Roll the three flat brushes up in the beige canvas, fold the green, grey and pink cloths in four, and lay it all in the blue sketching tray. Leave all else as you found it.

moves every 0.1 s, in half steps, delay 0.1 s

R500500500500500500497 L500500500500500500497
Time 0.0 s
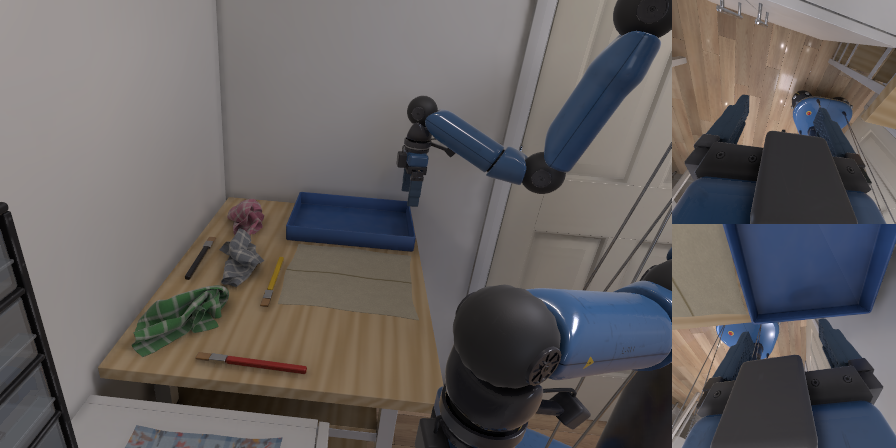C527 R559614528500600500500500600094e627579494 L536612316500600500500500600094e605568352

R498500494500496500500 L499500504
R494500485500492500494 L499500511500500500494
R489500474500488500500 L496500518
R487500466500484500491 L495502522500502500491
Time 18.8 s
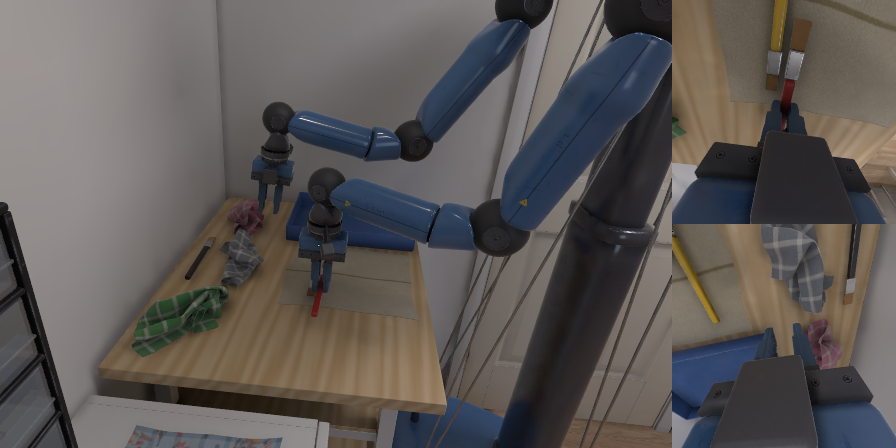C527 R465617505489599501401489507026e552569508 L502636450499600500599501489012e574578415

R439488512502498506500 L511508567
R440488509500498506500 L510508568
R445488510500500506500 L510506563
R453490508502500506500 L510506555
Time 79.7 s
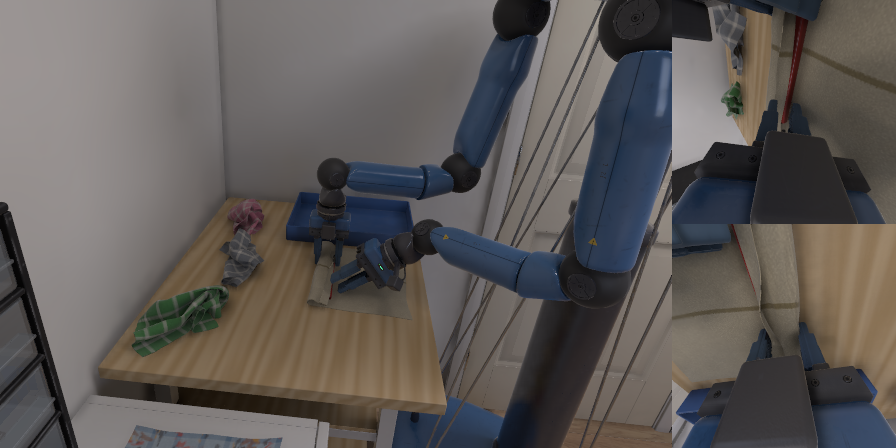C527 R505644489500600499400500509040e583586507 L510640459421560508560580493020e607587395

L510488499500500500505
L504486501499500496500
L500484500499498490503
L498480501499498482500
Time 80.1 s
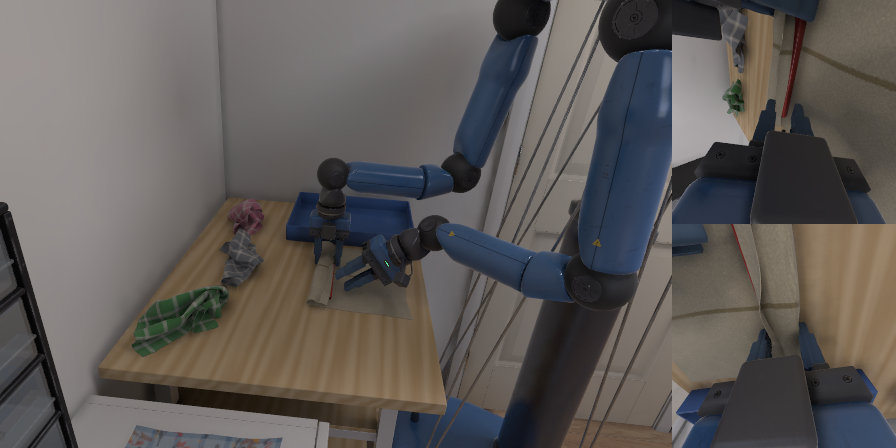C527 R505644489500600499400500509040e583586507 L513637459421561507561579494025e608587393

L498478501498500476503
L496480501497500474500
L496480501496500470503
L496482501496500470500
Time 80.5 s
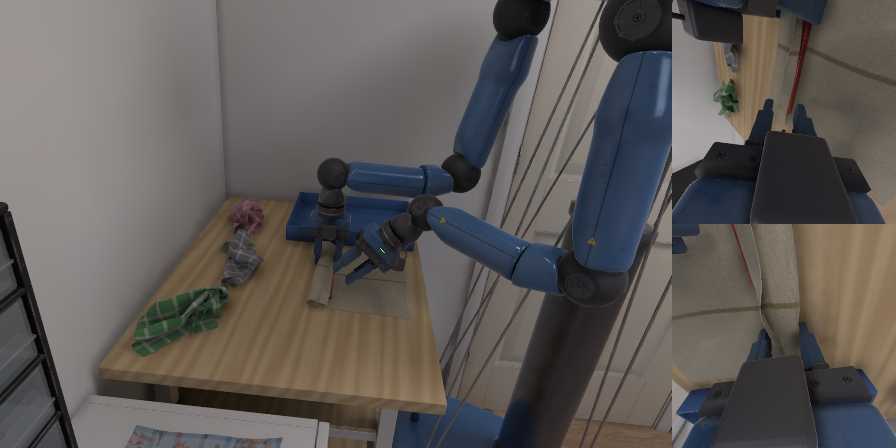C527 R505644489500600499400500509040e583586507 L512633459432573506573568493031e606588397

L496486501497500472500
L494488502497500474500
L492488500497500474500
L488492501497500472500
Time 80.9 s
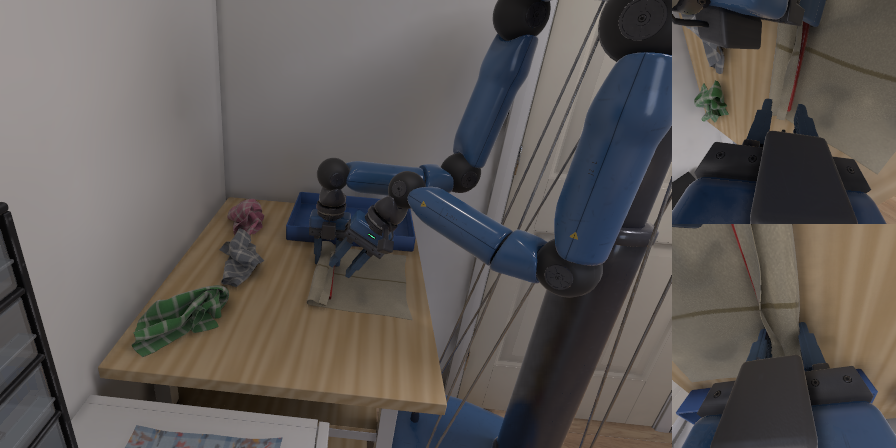C527 R505644489500600499400500509040e583586507 L511629459450586504586550492034e600588404

L486492502496500470503
L484492502496500468500
L482492503496500468504
L482492501498498469500
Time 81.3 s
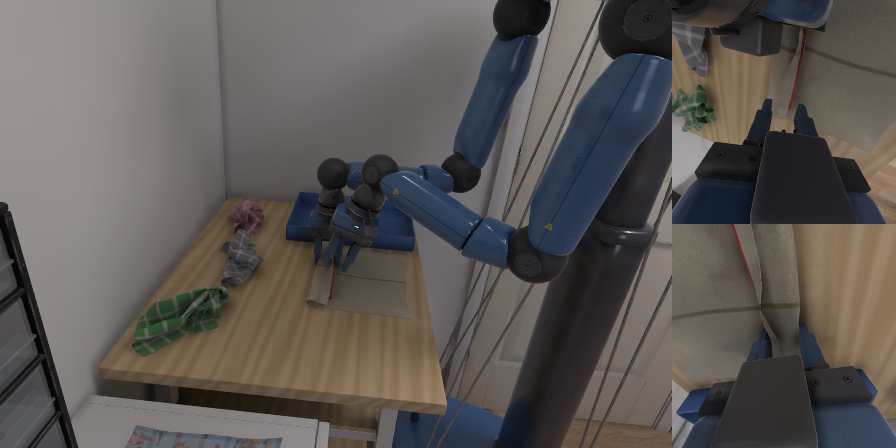C527 R505644489500600499400500509040e583586507 L508628460471596502595529491034e589587412

L482492501498498469500
L482492503496500470500
L482492503497500472500
L482492501498500476500
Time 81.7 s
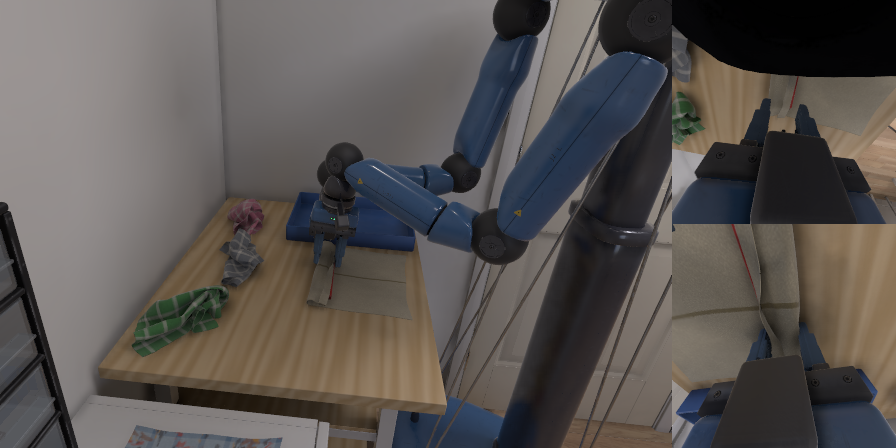C527 R505644489500600499400500509040e583586507 L504626460494600500599506491038e575583419

L484492500498500478503
L486494502497500480500
L488496501498500484504
L492496502499500490500
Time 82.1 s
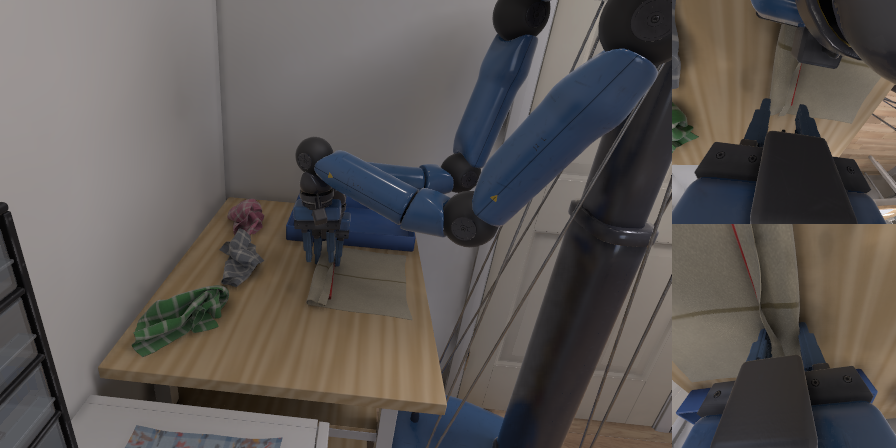C527 R505644489500600499400500509040e583586507 L500625460512599499599488491039e563578423

L496496501500500494500
hold
hold
hold
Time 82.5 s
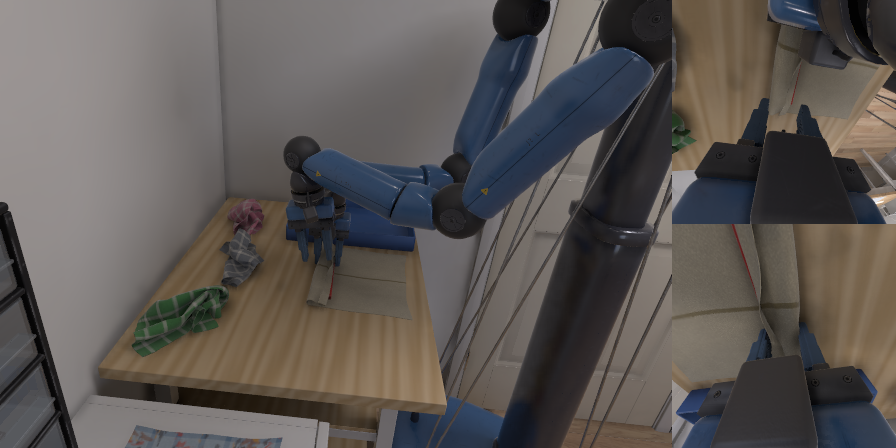C527 R505644489500600499400500509040e583586507 L499624460518598498598482491042e559575424

R500496500502500508500
R500494500502500516500
R502492499502500522500
R502492499502500524500
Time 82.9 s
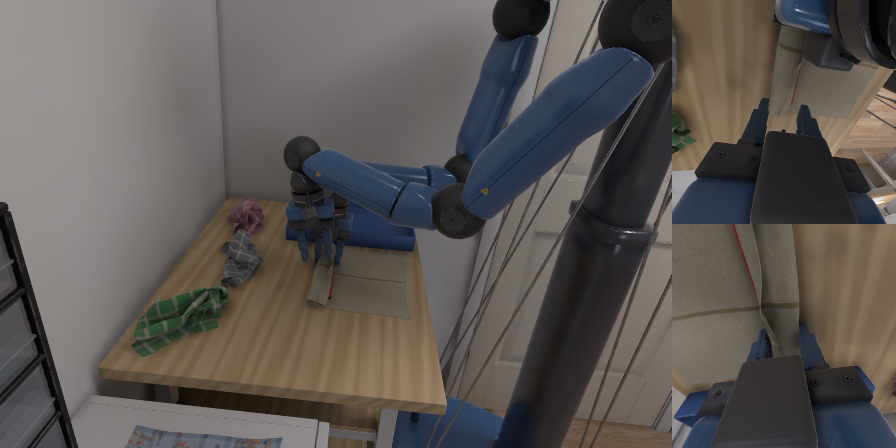C527 R505644489494600500401494509040e587587508 L499624460517598498598482491042e559575424

R502492499502500524500
R501492502502500524500
R500492500502500524500
R502492499502500524500
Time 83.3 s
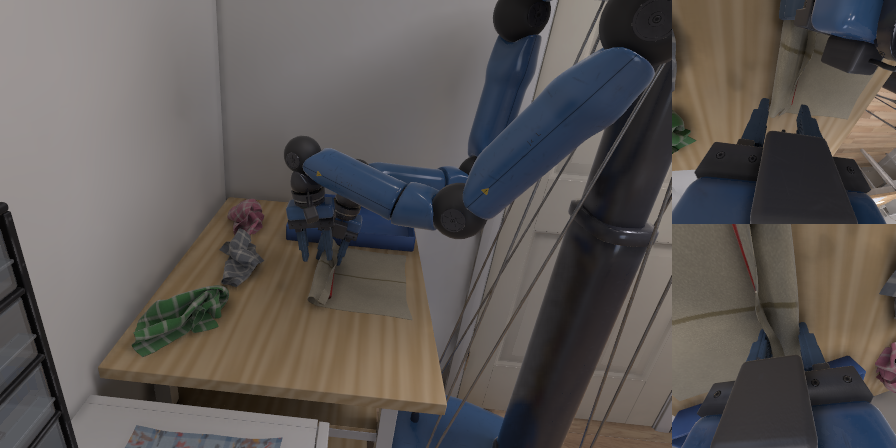C527 R506642489476597502403476509040e597588510 L499624460517598498598483491042e559575424

R502492499502500522500
R502494499501500520500
R502494499501500520500
R500494500501500520500
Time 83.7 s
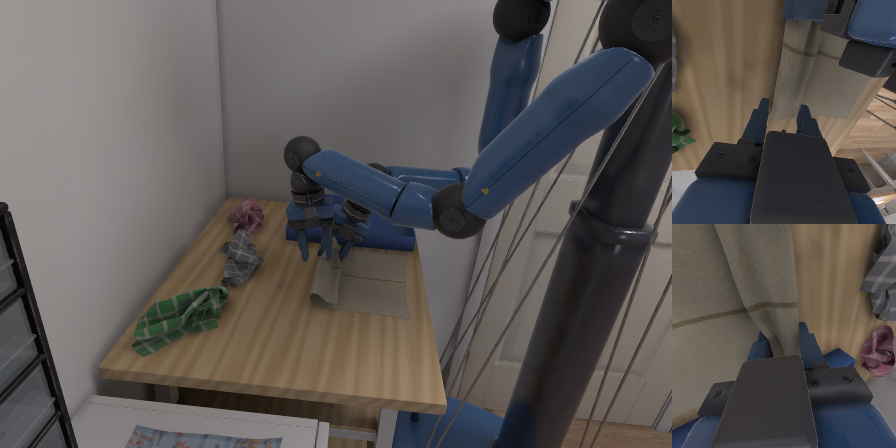C527 R506641489460592503409460508040e605588513 L499624460517598498598483491042e559575424

R500494500503500520500
R502496499503502518500
R500494500500500516500
R500494500501500518500
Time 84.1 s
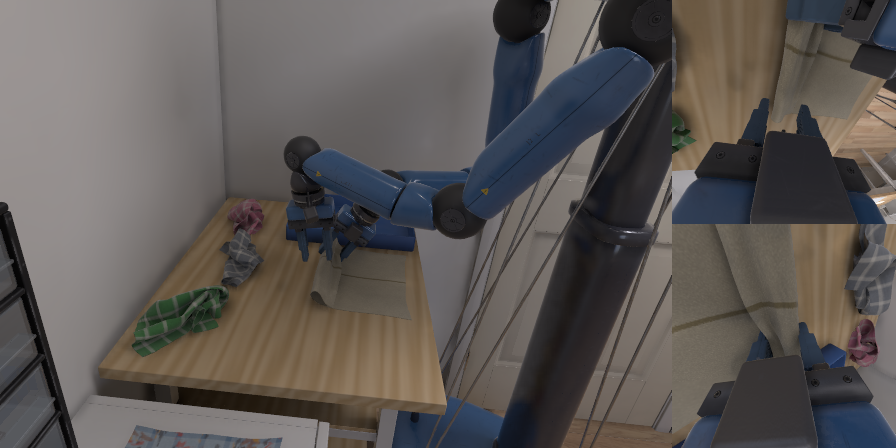C527 R506640489447585505416447508040e612587515 L499624460517598498598483491042e559575424

R502494499503500518500
R502496499503500518500
R502494499501500518500
R502496499501500518500
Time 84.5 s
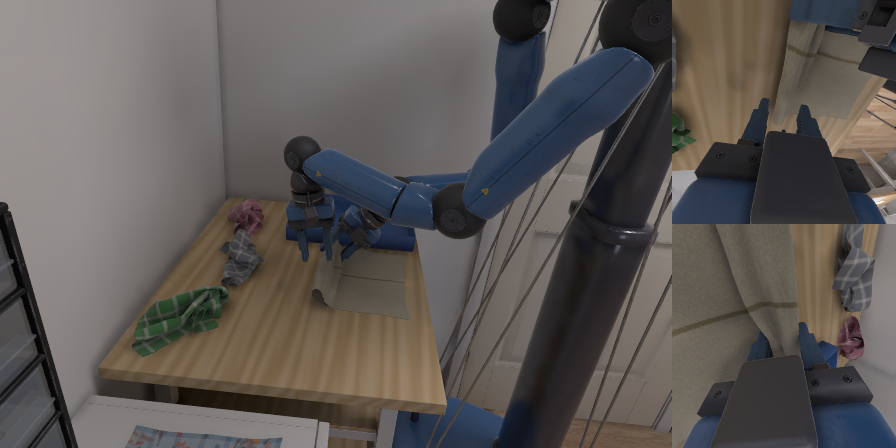C527 R506638489436576506424436507040e616586518 L499624460517598498598483491042e559575424

R500494500502500522497
R501496502502500524500
R502496499503500526500
R502494499503500528500
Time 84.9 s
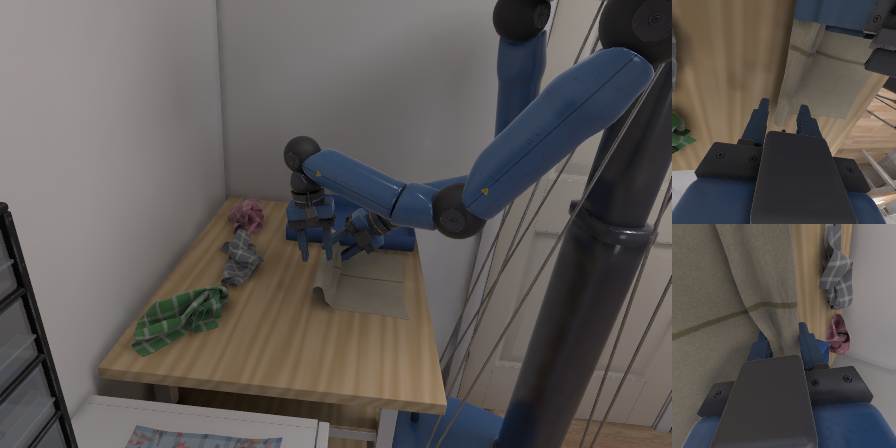C527 R506638489424565507435424507040e620585521 L499624460517598498598483491042e559575424

R500494500504500530500
R502494499503500528500
R502494499503500526500
R502494499502500522500
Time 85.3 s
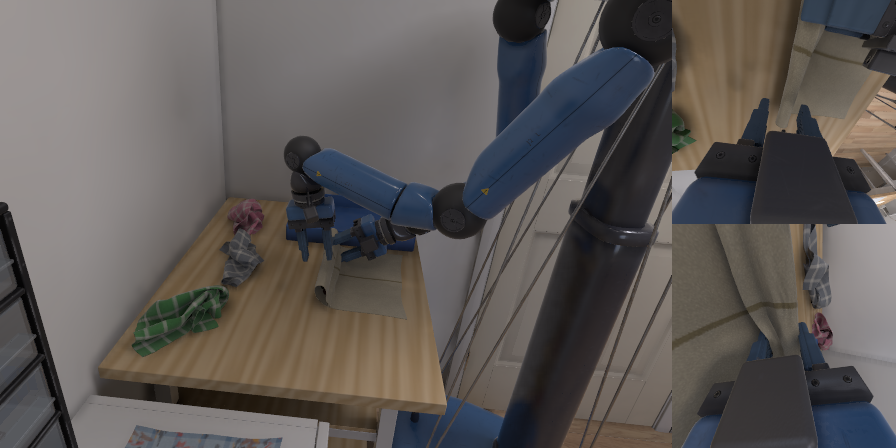C527 R506637489412547508453412504040e622584525 L499624460517598498598483491042e559575424

R502496499500500516500
R500496500501500510500
R500496500500500506500
hold
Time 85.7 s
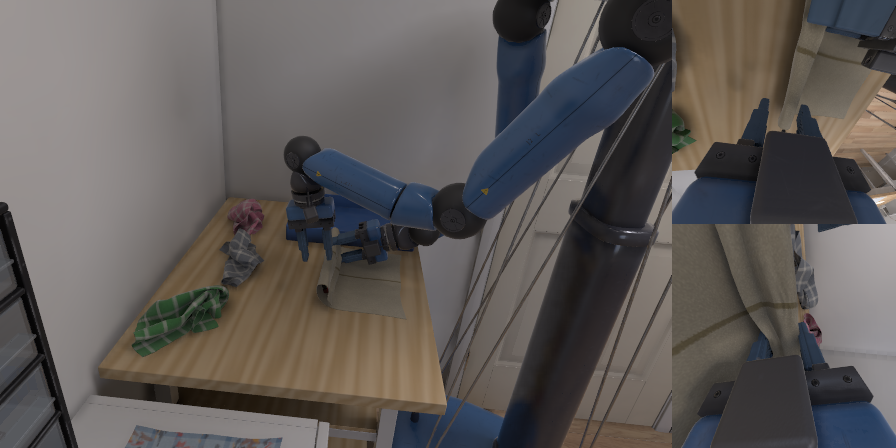C527 R507636489407535509465406504040e622584526 L499624460517598498598483491042e559575424

R500500500
hold
hold
hold
L504504499499500498500
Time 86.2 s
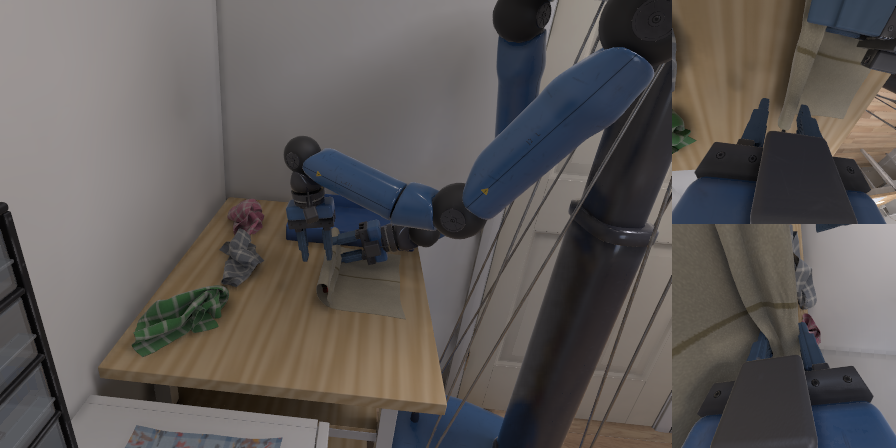C527 R507636489406534508466406504040e622584526 L499624460517598498598483491042e559575424

L506510500499500496503
L508514500498500494500
L510516499498500494504
L512518499500500494500
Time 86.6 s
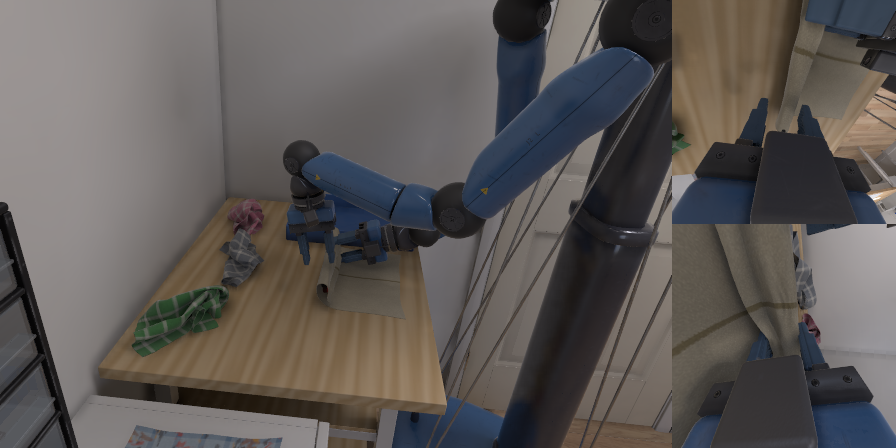C527 R507636489406534508466406504040e622584526 L501627460521598498597479491046e559575425

L512520499500500494500
L510520497498500494500
L508518500499500496500
L508520500501500496500
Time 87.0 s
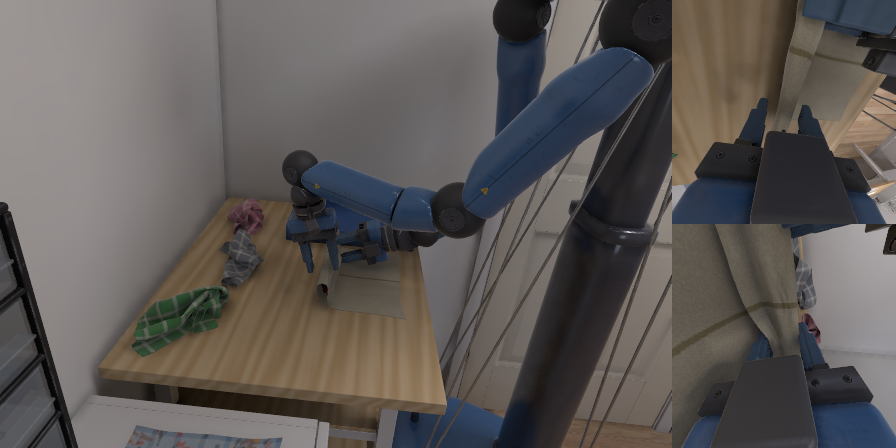C527 R507636489406534508466406504040e622584526 L503631460525597497596475491046e559575425

L508522500501500496500
L508522500499500496500
L508522500499500496500
L508520498
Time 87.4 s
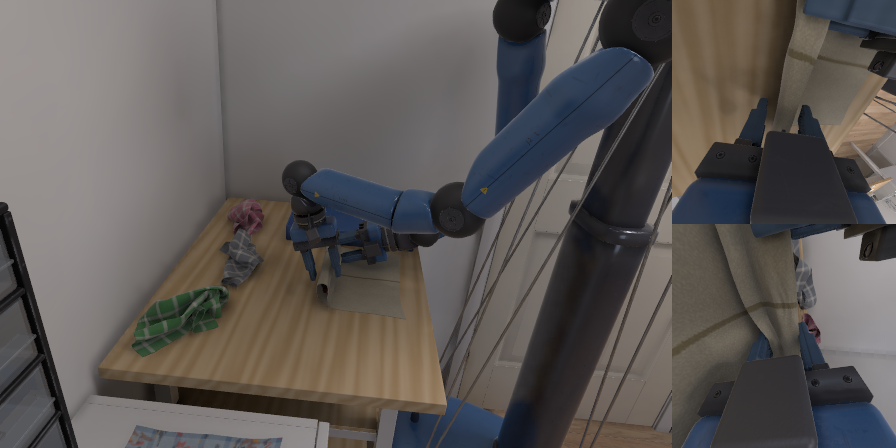C527 R507636489406534508466406504040e622584526 L505636460528596497595472491046e559575425

L506518498499500498500
L506518498499500498500
L504514499499500498500
L504510499
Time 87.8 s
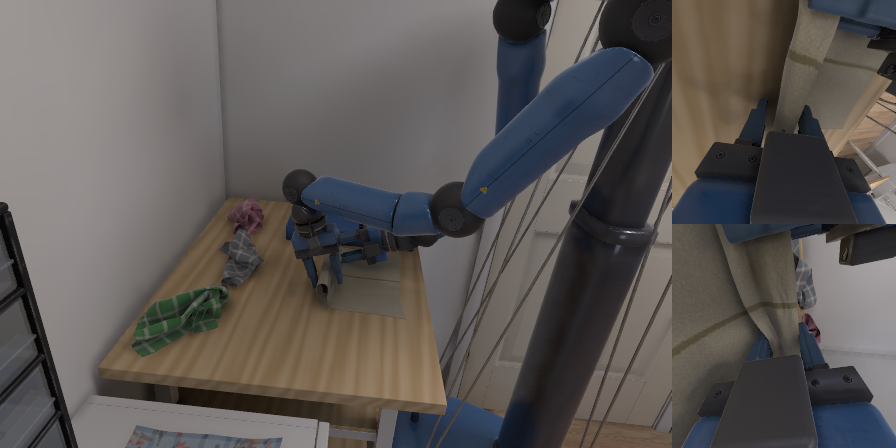C527 R507636489406534508466406504040e622584526 L506640460530595497595470491046e559575425

L502506501
hold
hold
hold
L499500498499500498497
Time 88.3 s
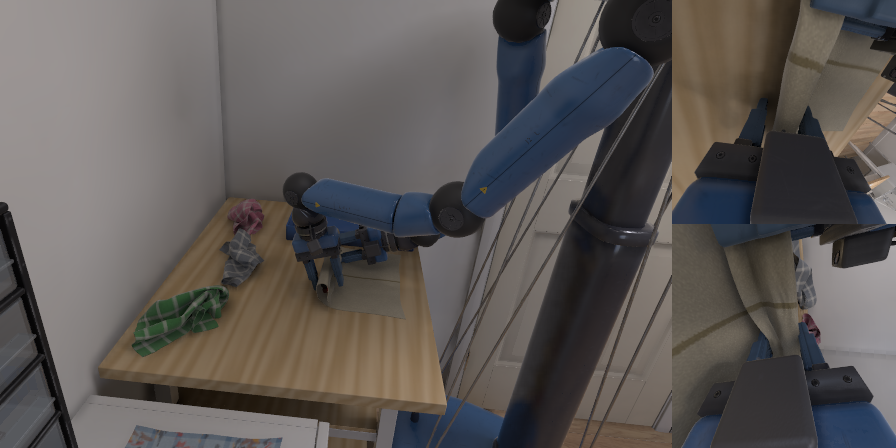C527 R507636489406534508466406504040e622584526 L507641460530595497595470491046e559575425

hold
hold
hold
L500498500501500502497
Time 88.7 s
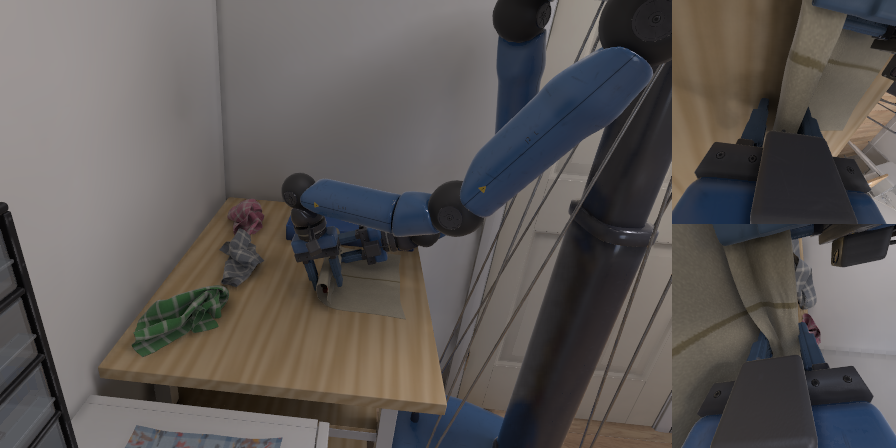C527 R507636489406534508466406504040e622584526 L506642460531595496595469491043e558575425

hold
L502500499500500500497
hold
L500500500500500500497
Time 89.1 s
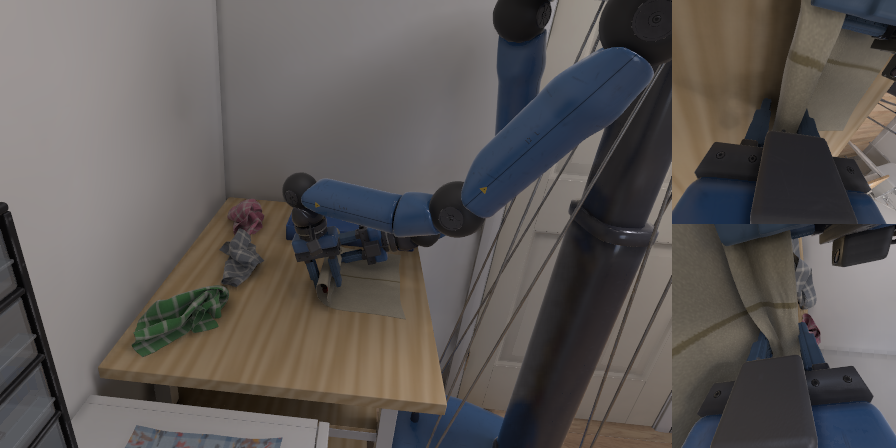C527 R507636489406534508466406504040e622584526 L507641460531595497595469491037e559575425

hold
L500500500500500500497
hold
L500498500500500500497
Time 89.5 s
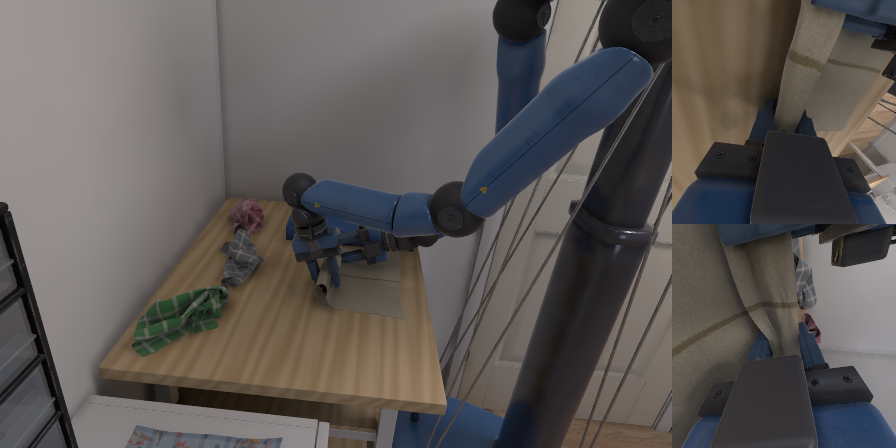C527 R507636489406534509466406504040e622584526 L507642460531595497595469491031e559575425

hold
L500500500500500500497
hold
L500500500500500500497
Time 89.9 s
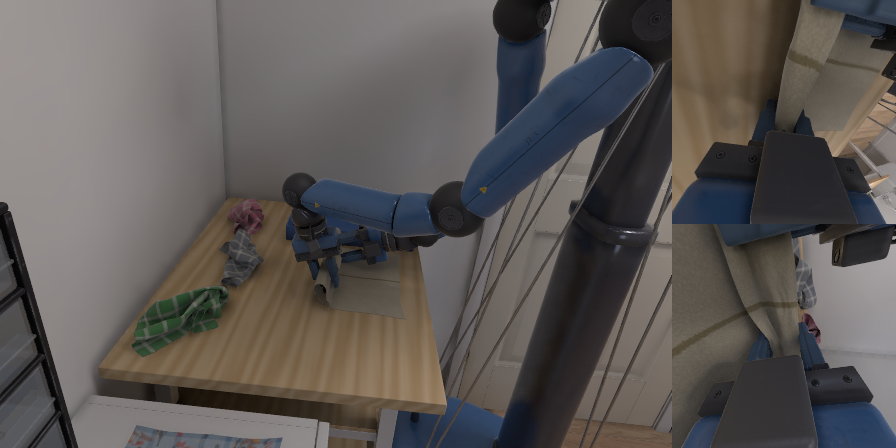C527 R507636489406534509466406504040e622584526 L507642460531595497595469491026e559575425

hold
L500498500500498500497
hold
L501500502500500500497
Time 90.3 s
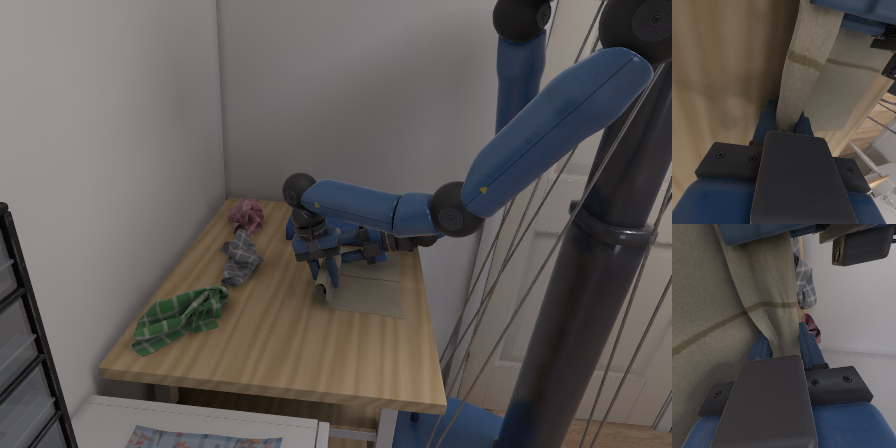C527 R506636489406534509466406504039e622584526 L507641460531595497595469491025e559575425

L501500502500500500497
L500498500500498500497
L500498500500498500497
L500500500500500500497
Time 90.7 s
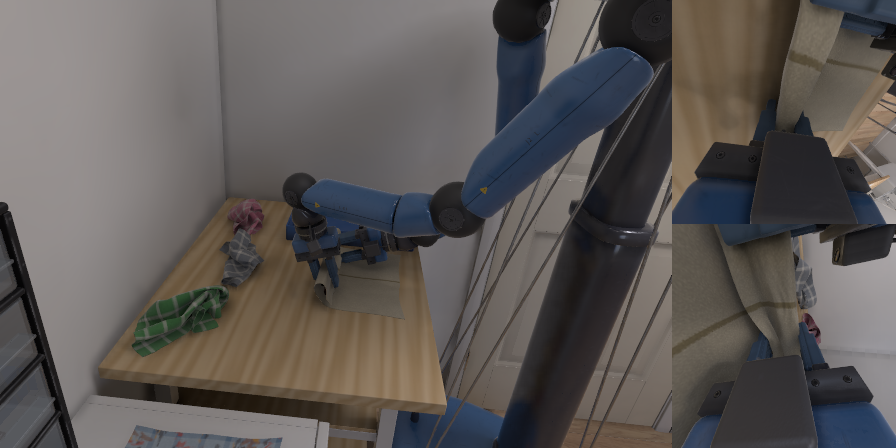C527 R507636489407534509466406504039e622584526 L507641460531595497595469491024e559575425

hold
L501500502499500498497
hold
hold
L500498500500498500497
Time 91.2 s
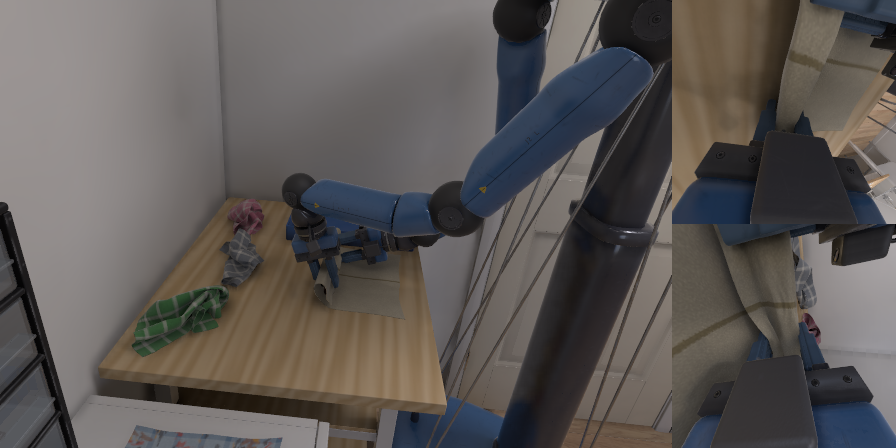C527 R507636489407534509466406504039e622584526 L507642460531595497594469491024e558575425

hold
hold
hold
hold
hold
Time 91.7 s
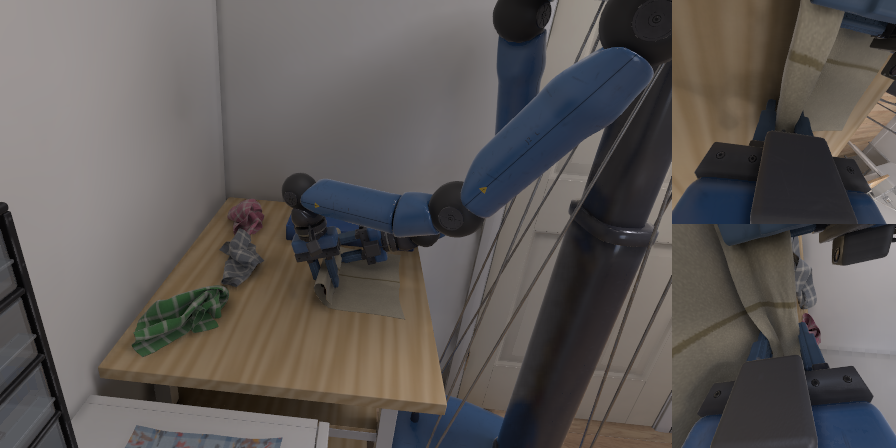C527 R507636489407534509466406504039e622584526 L507641460531595497595469491024e559575425

hold
hold
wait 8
R501500498500500500511
hold
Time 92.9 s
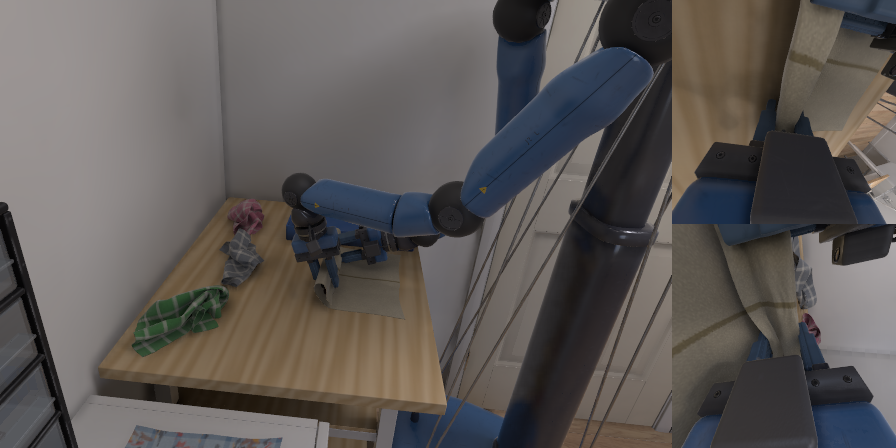C527 R507636489407534509466406504039e622584526 L507641460531595497595469491024e559575425

hold
R500498500 L501500502500500500497
hold
L500500500500500500497
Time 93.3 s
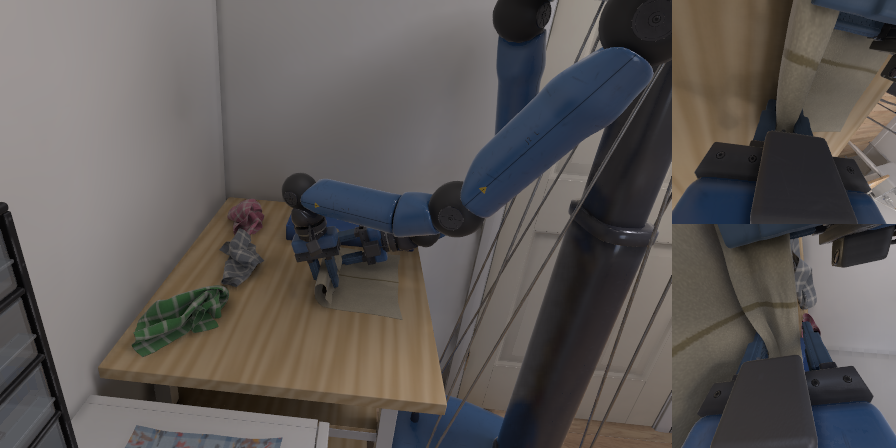C527 R507636489407535509466406504051e622584526 L507642460531595497595469491023e558575425

L500498500500500500497
L500498500500500500497
L500500500500500500497
L502500499500500500497
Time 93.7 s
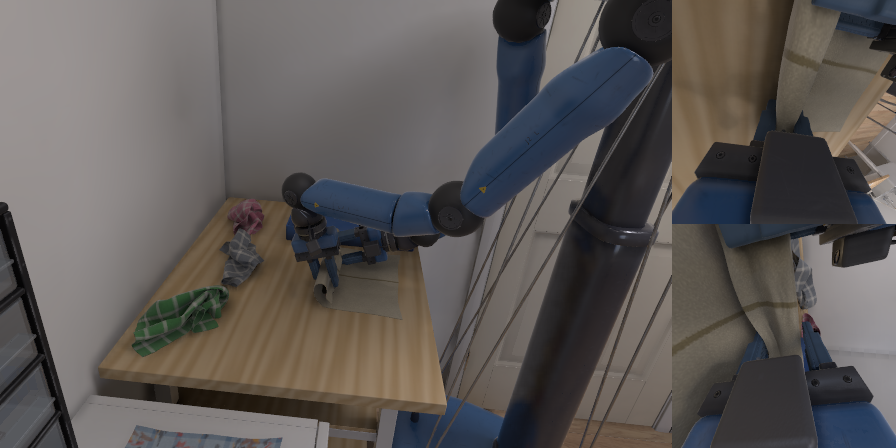C527 R507636489407534509466406504051e622584526 L506641460531595497595469491023e558575425

hold
L499500498500500500497
hold
L500498500
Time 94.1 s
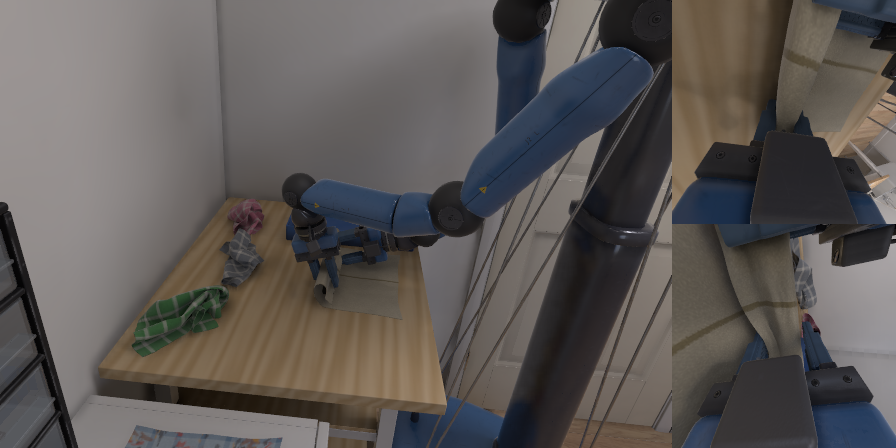C527 R507636489407534509466406504051e622584526 L506642460531595497595469491023e558575425

hold
hold
hold
R506498498
R514498498
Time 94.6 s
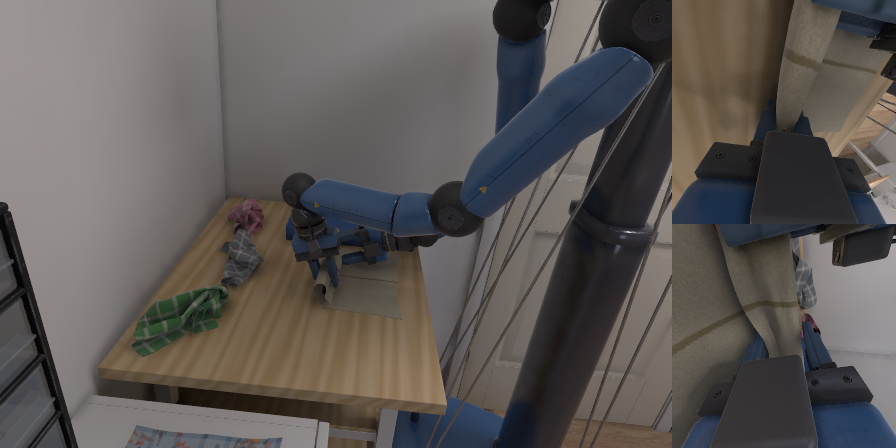C527 R507636489407534509466406504051e622584526 L507641460531595497595469491023e558575425

R518496499501500498500
R520496499
R522494498499500498500
R520494499499500498500
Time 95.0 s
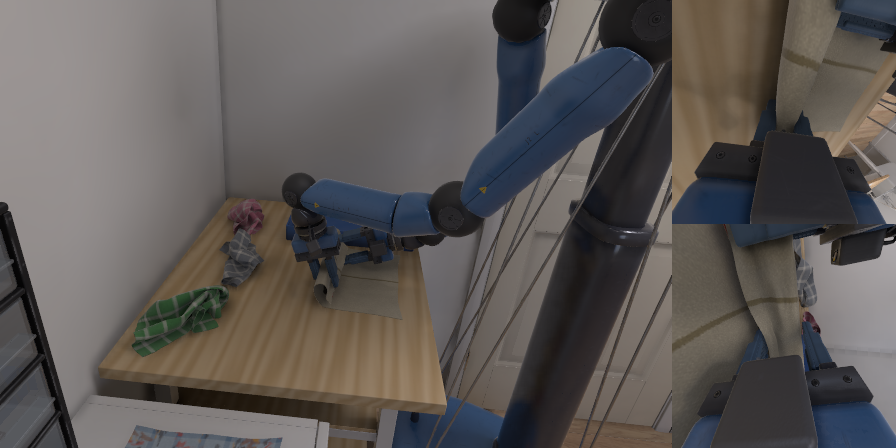C527 R511635489407536509465407503051e623583528 L507641460531595497595469491023e558575425

R516494498499500496500 L500500500
R512492499499500496500
R506490498500500494500 L500500500499500504497
R500490500500500492503 L498500501500500508500
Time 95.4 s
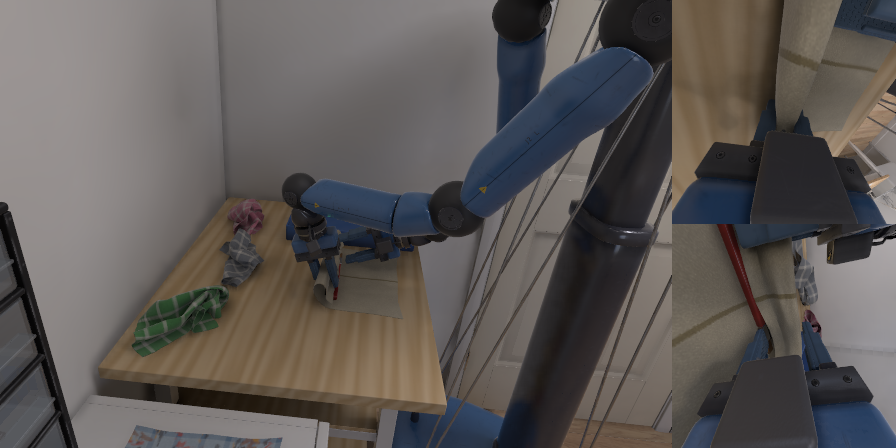C527 R514633488408538509462408504050e625582532 L506641460531595497595469491023e558575425

R500488500499500488500 L498500501502500514500
R500486500497500482505 L496498501503500520500
R502486499496500478500 L496500501502500524500
R502486499498500478500 L496500499503500526500
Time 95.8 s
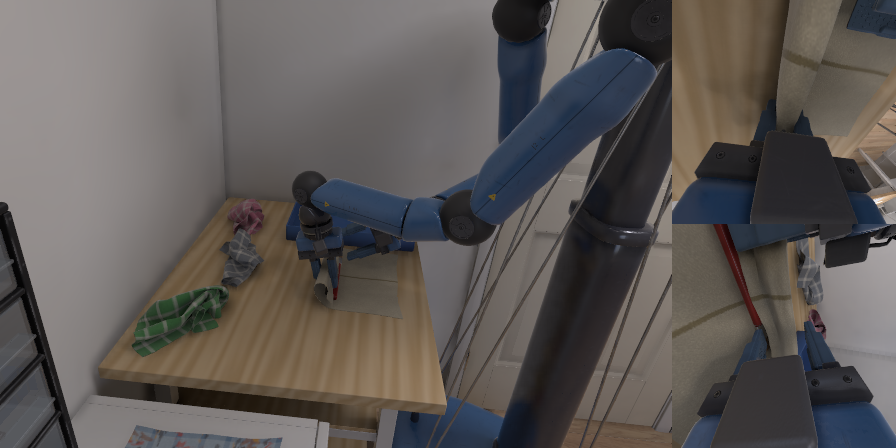C527 R514631488413549508452413505055e626582531 L506642460519598498598481491023e563578423

R502486501498500476500 L494500500504500530500
R500486500497500474500 L494500502504500532500
R500488500497500474500 L494500502504500530500
R500490500498500476504 L494502500503500528500
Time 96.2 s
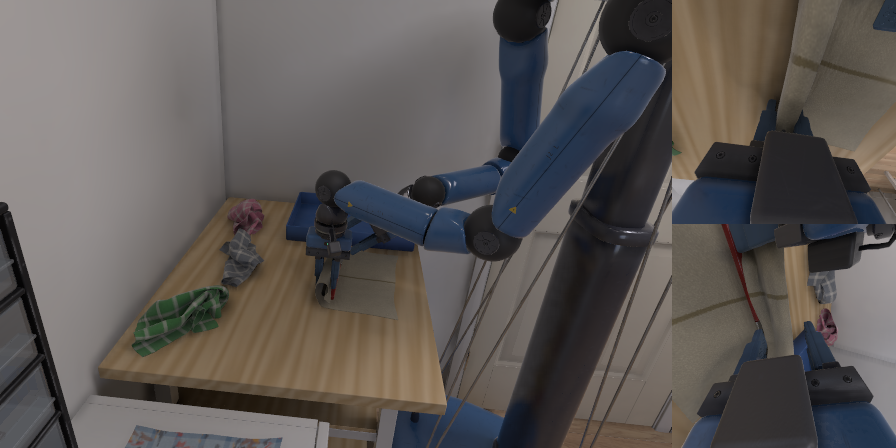C527 R514628488424564507436423507055e626583528 L505641460496600500599504491023e574583419

R498492501498500476500 L494500500503500528500
R496492499497500474506 L496500501503500528500
R494492500497500474500 L494500502503500526500
R490494501497500472500 L494502500501500529500
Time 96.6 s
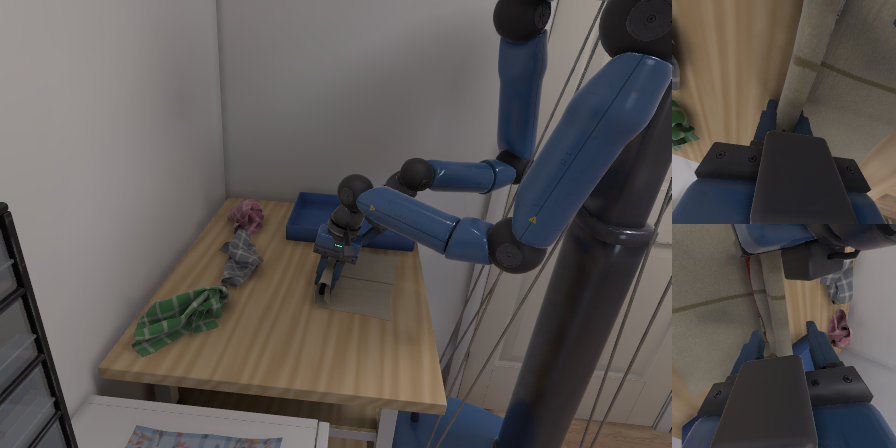C527 R514626488438578505422437508061e622584523 L504641460476597502597525491023e583586415

R486494502497500472500 L494502500501500529500
R486494502499500471503 L496504499503500528500
R486496502499500471500 L494504500503500528500
R486496502497500474500 L496504499501500529497
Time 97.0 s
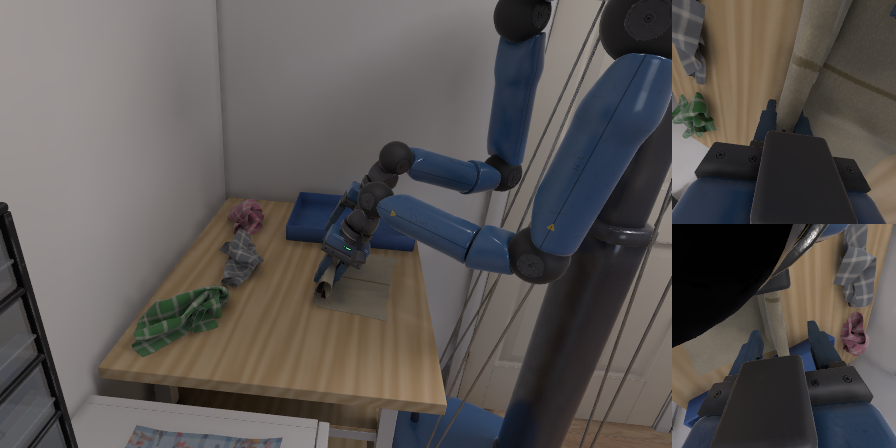C527 R511625489456590504411455508064e612587516 L503640461456589504589545492023e591587410

R488498501497500474500 L496504499501500529500
R488498501498500476500 L496504499503500526500
R490500501498500478500 L496504499502500524497
R492502500498500476500 L494502500501498527500
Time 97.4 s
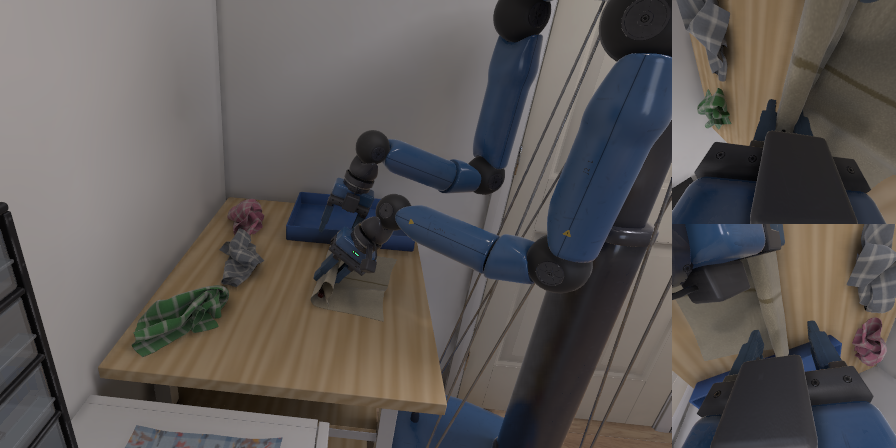C527 R509624489473596502404473509064e600588511 L502639460438578506578562493023e598588405

R492504502498500476500 L496502499501500527500
R492504502498500476500 L496500499503500526500
R492504500498500476500 L496498501503500528500
R494504500498500478500 L498496501503500528500
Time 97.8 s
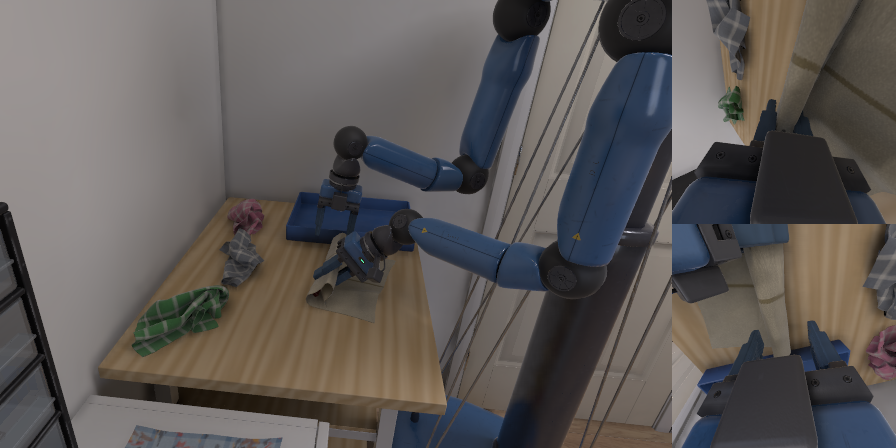C527 R507625489492600500401492509064e589587508 L501639461424564507564577494023e602588402

R496504501499500480500 L498494501503500526500
R496504501497500480500 L498494501502500524500
R494504502498500484500 L500496500503500520500
R496504501498500486500 L500496500502500516500
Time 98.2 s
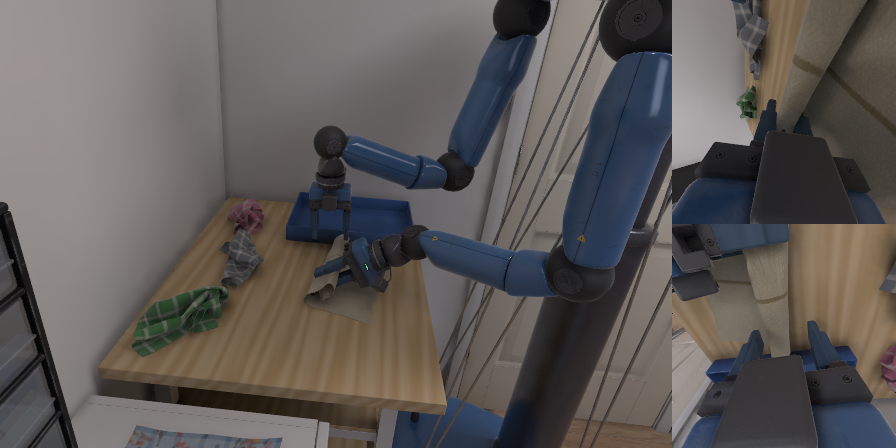C527 R506626489507600499401508509064e579585506 L500638461413548508548588495023e603588400

R498502499499500490500 L500498500501500512500
R498500501500502494500 L500498500500500508500
R500502500 L500498500
R500500500500500500500
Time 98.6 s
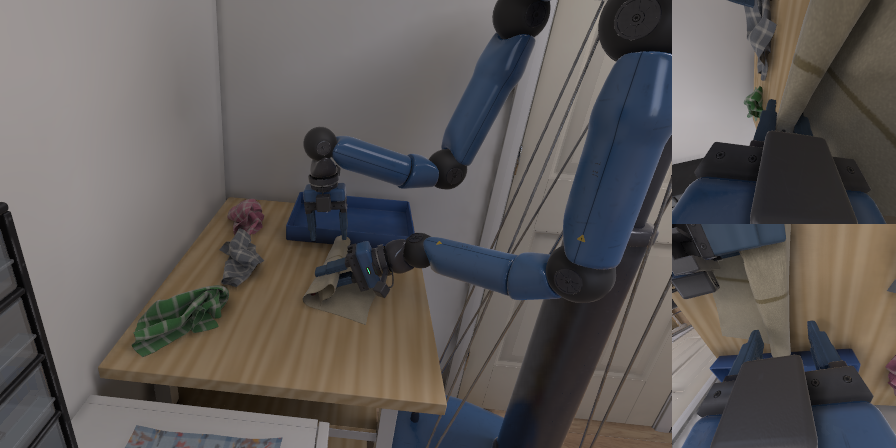C527 R505627489514599498402514510064e574584506 L500638461409541508541591496023e604588399

hold
hold
R506506498500504500503
R512514499501508502500
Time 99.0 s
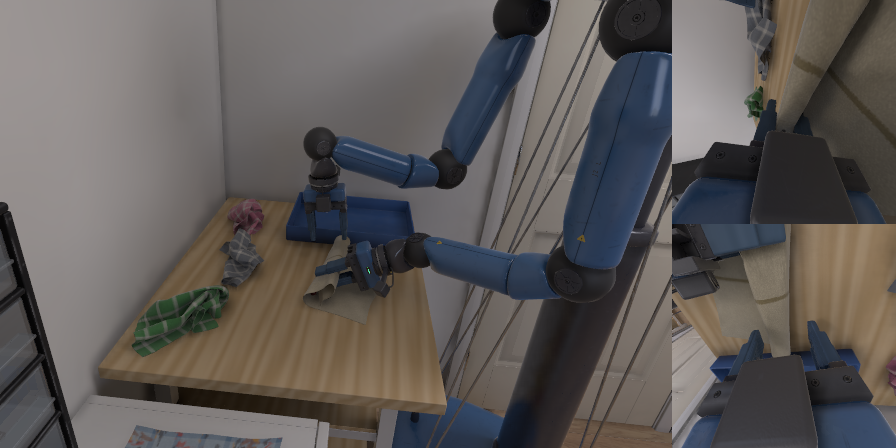C527 R505627489514599498402514510064e574584506 L500638461409541508541591496023e604588399

R516518498501510502500
R518520497501510502500
R514522498499508502500
R512522499500508500500
